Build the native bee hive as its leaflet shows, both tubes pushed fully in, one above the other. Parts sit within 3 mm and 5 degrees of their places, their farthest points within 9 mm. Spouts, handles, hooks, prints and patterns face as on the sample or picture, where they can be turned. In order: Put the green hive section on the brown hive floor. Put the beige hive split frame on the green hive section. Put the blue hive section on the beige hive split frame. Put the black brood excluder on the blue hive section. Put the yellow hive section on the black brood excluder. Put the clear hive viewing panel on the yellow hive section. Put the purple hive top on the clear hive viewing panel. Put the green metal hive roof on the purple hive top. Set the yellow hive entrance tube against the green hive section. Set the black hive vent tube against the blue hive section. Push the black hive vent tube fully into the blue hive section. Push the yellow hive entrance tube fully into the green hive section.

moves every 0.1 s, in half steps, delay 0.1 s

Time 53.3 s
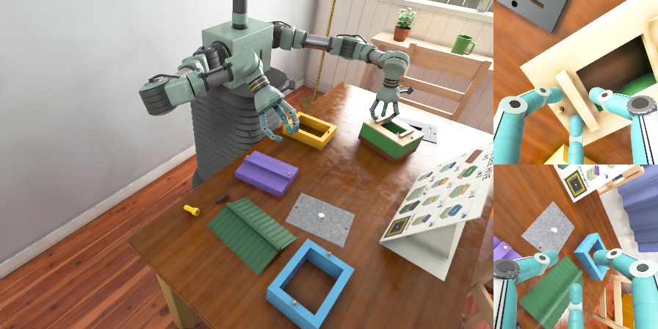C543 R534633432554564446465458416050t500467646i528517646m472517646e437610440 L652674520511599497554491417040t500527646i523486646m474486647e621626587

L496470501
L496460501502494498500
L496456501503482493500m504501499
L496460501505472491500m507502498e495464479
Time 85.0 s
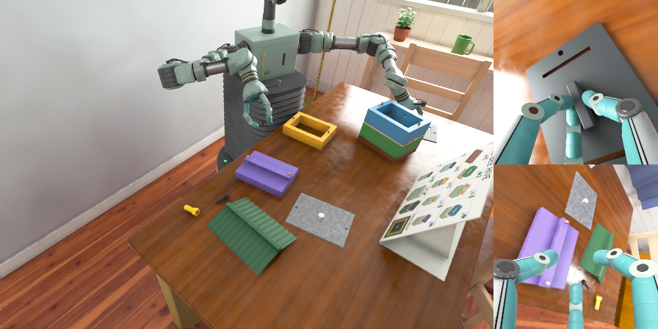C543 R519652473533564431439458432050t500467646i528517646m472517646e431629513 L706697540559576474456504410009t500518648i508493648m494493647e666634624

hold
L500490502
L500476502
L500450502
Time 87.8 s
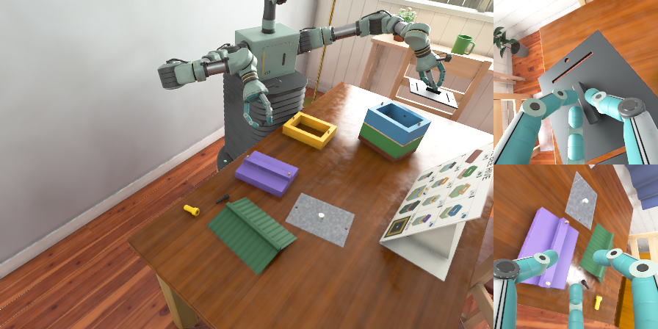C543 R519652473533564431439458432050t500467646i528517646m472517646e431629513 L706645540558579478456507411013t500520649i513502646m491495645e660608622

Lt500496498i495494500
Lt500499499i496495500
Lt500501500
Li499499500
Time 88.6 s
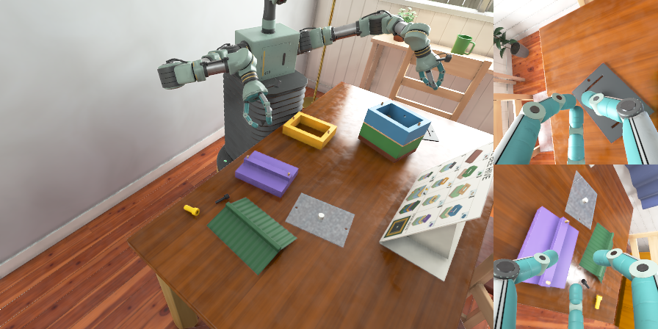C543 R517653474532565431438459433050t500467646i528517646m472517646e430629515 L705646537557579477454507411007t500517647i507496647m492496644e660608621

B485522449
B482526439
B481528435
B483526438
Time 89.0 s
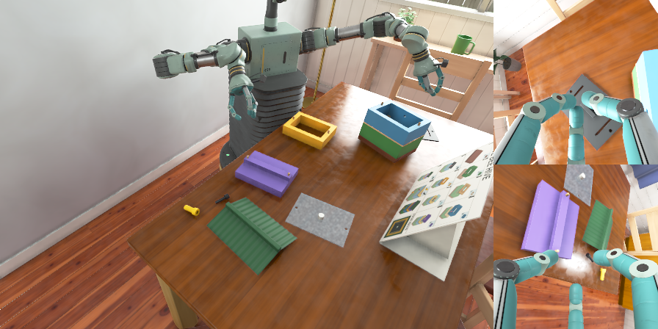C543 R496652491518564426427458446050t500467646i528517646m472517646e419629543 L693645519552579466438507421007t500517647i507496647m492496644e664608610

B485522447
B489516462
B495508481
hold
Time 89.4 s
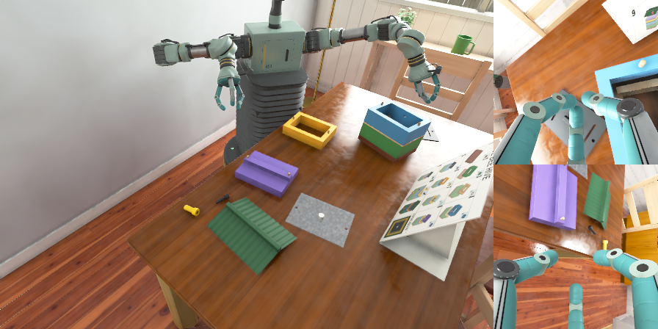C543 R487652501511564424422458453050t500467646i528517646m472517646e414629564 L685645509548579462431507428007t500517647i507496647m492496644e665608601

hold
hold
hold
hold
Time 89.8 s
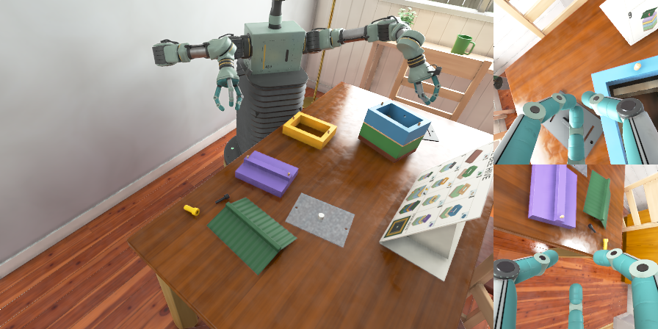C543 R487652500511564424422458453050t500467646i528517646m472517646e414629563 L685645509549579462432507427007t500517647i507496647m492496644e665608601

hold
hold
hold
hold
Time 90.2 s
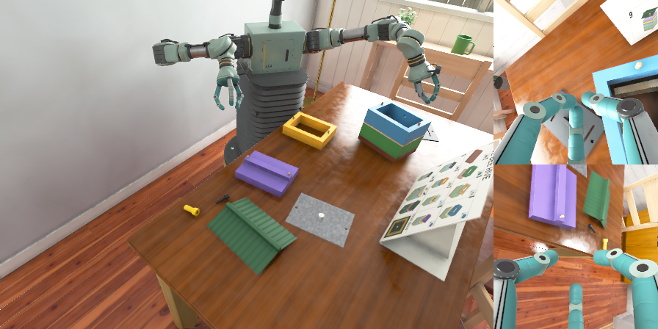C543 R487652500511564424422458453050t500467646i528517646m472517646e414629563 L685645509549579462432507427007t500517647i507496647m492496644e665608601

hold
L506510513501496506500t500499500i507496500m494496503
L514524526502490512500t500508500i514492500m487491503
L525544543503482520500t500510500i516491500m485491502
L533560555504476526500
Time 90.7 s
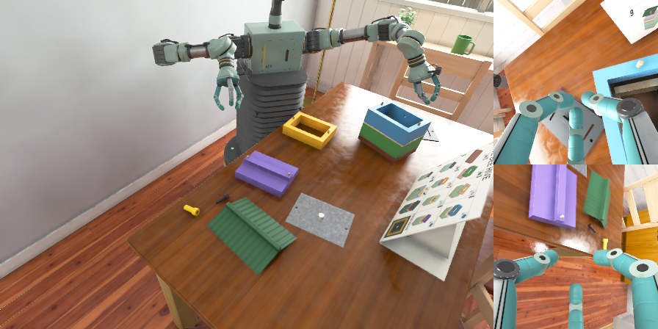C543 R487652500511564424422458453050t500467646i528517646m472517646e414629563 L687649512546581465434505425027t500523647i517490646m482490647e666610603

L541570566507470531500
L544576570509468533500t500502500
L544580572512466535500i501499500
L544582572512464535500
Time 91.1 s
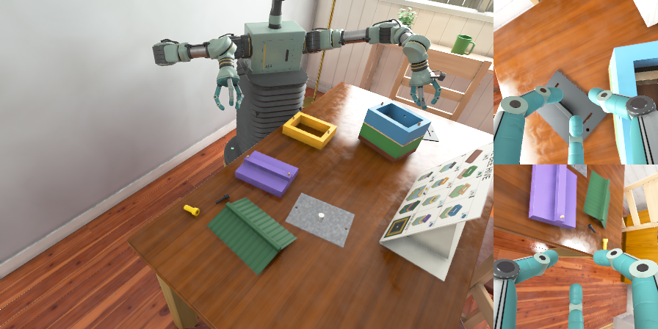C543 R487652500511564424422458453050t500467646i528517646m472517646e414629563 L693659521538589474446498416038t500527647i524487647m476487646e671615607

L544584570513462532500
L543586566513462530500
L538588559515464528500
L533590551514466526500
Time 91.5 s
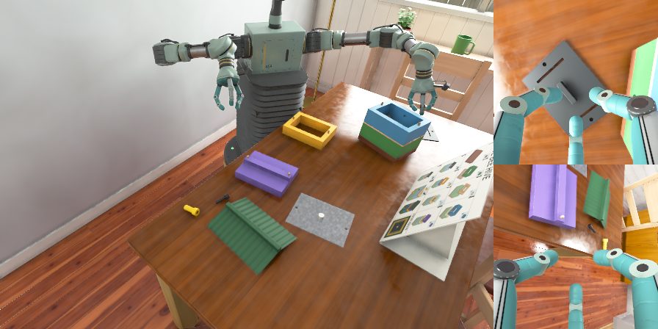C543 R487652500511564424422458453050t500467646i528517646m472517646e414629563 L699673532525596487464497407039t500528647i524486647m476487646e674622610

L524582537511472520500
L516570524508480513500
L508546511
hold
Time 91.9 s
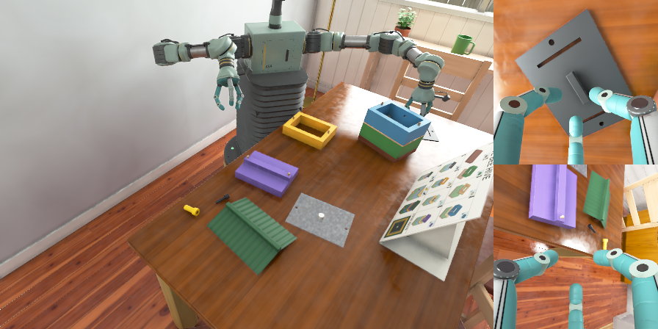C543 R487652500511564424422458453050t500467646i528517646m472517646e414629563 L703687538516599496479499402039t500528647i524486647m476487646e674628608

hold
L498498502500500500500
hold
hold
L498510500
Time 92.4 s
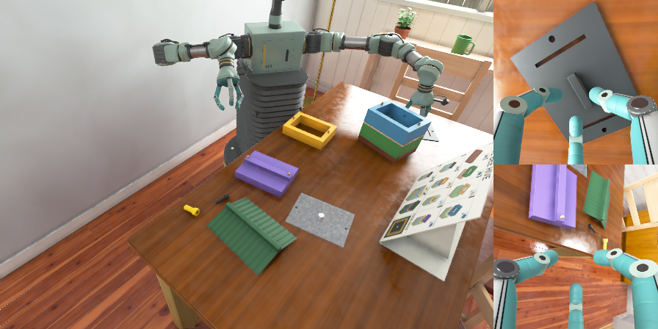C543 R487652500511564424422458453050t500467646i528517646m472517646e414629563 L703689538515599497480500402039t500528647i524486647m476487646e674628608

L498522500
L500532500
L500534502
L502530502500500500500
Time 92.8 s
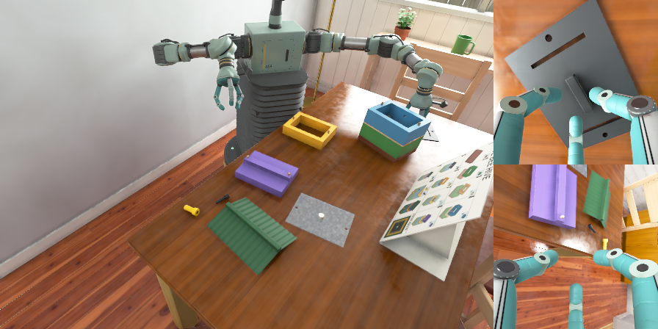C543 R487652500511564424422458453050t500467646i528517646m472517646e414629563 L703693538515599497480500402039t500528647i524486647m476487646e674630608

L500526502
L500516502
hold
hold
